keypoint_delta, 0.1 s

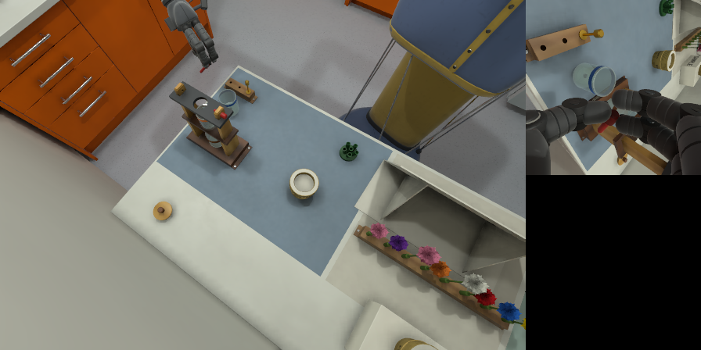R -187 607 571, 43 70 -57, 39 -71 -58, 2, tips 0 -14 158, 15 8 159, -15 14 161. Base. Camera 782, -4 94 33, 100 4 0

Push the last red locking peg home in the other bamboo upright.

R490488492490504499492512507t500502499i500499499m500498499 B500500500
